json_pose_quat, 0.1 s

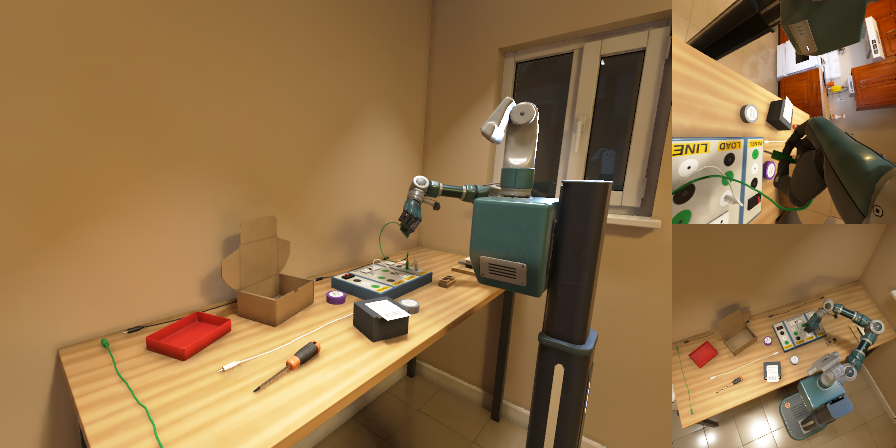R 455 -126 220, 33 40 -85, -77 64 0, 0, tips 18 36 106, 19 57 107, 7 45 62, -10 43 55, -22 42 51. Base. Camera -202 918 453, 68 -71 -16, -72 -70 2
{"arm": {"position": [0.455, -0.126, 0.220], "rotation": [0.245, -0.407, 0.873, 0.115], "gripper": 0.000, "thumb": [0.018, 0.036, 0.106], "index": [0.019, 0.057, 0.107], "middle": [0.007, 0.045, 0.062], "ring": [-0.010, 0.043, 0.055], "little": [-0.022, 0.042, 0.051]}, "base": [0.000, 0.000, 0.000]}

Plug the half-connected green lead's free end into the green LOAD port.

{"arm": {"position": [0.477, -0.112, 0.226], "rotation": [0.300, -0.335, 0.886, 0.116], "thumb": [0.020, 0.053, 0.096], "index": [0.022, 0.041, 0.097], "middle": [0.007, 0.044, 0.063], "little": [-0.021, 0.042, 0.051]}}
